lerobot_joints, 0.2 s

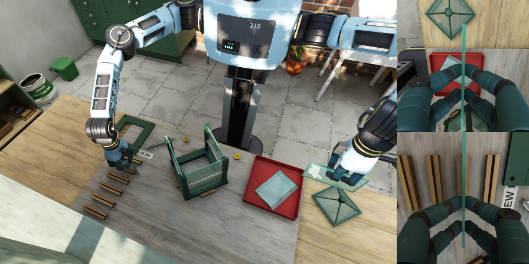R joints 92 37 -119 58 -74 67 20, 586 -318 83, 0 0 -100, -100 4 0, 0, tips 19 -5 130, 19 7 130, -19 7 130, -19 -6 130. L joints 126 63 -125 94 -75 86 24, 487 361 260, 0 0 -100, 100 -4 0, 0, tips 19 6 131, 19 -6 131, -19 -6 130, -19 6 130. Torso joints 773. Camera 846 125 810, -54 -25 -80, -35 93 -5
{"right_j1.pos": 91.6, "right_j2.pos": 36.8, "right_j3.pos": -118.6, "right_j4.pos": 58.4, "right_j5.pos": -73.7, "right_j6.pos": 67.3, "right_j7.pos": 20.1, "right_grip.pos": 0, "right_thumb_x.pos": 19.0, "right_thumb_y.pos": -5.3, "right_thumb_z.pos": 129.6, "right_index_x.pos": 18.6, "right_index_y.pos": 7.2, "right_index_z.pos": 130.1, "right_middle_x.pos": -18.6, "right_middle_y.pos": 6.8, "right_middle_z.pos": 130.4, "right_ring_x.pos": -18.6, "right_ring_y.pos": -5.7, "right_ring_z.pos": 130.2, "left_j1.pos": 126.0, "left_j2.pos": 63.0, "left_j3.pos": -125.3, "left_j4.pos": 94.4, "left_j5.pos": -74.8, "left_j6.pos": 86.3, "left_j7.pos": 23.7, "left_grip.pos": 0, "left_thumb_x.pos": 18.8, "left_thumb_y.pos": 6.3, "left_thumb_z.pos": 131.1, "left_index_x.pos": 18.6, "left_index_y.pos": -5.9, "left_index_z.pos": 130.7, "left_middle_x.pos": -18.6, "left_middle_y.pos": -6.3, "left_middle_z.pos": 130.2, "left_ring_x.pos": -18.6, "left_ring_y.pos": 6.1, "left_ring_z.pos": 130.3, "t1.pos": 773.1}

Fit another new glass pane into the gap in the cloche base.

{"right_j1.pos": 92.4, "right_j2.pos": 37.1, "right_j3.pos": -118.6, "right_j4.pos": 59.2, "right_j5.pos": -73.7, "right_j6.pos": 67.9, "right_j7.pos": 20.5, "right_grip.pos": 0, "right_thumb_x.pos": 19.0, "right_thumb_y.pos": 16.4, "right_thumb_z.pos": 115.7, "right_index_x.pos": 18.6, "right_index_y.pos": -25.9, "right_index_z.pos": 105.7, "right_middle_x.pos": -18.6, "right_middle_y.pos": -27.1, "right_middle_z.pos": 105.3, "right_ring_x.pos": -18.6, "right_ring_y.pos": 27.2, "right_ring_z.pos": 105.0, "left_j1.pos": 126.0, "left_j2.pos": 63.1, "left_j3.pos": -125.3, "left_j4.pos": 94.4, "left_j5.pos": -74.8, "left_j6.pos": 86.3, "left_j7.pos": 23.7, "left_grip.pos": 0, "left_thumb_x.pos": 19.0, "left_thumb_y.pos": -15.8, "left_thumb_z.pos": 118.9, "left_index_x.pos": 18.6, "left_index_y.pos": 30.9, "left_index_z.pos": 99.9, "left_middle_x.pos": -18.6, "left_middle_y.pos": 27.0, "left_middle_z.pos": 105.7, "left_ring_x.pos": -18.6, "left_ring_y.pos": -27.9, "left_ring_z.pos": 103.4, "t1.pos": 773.2}
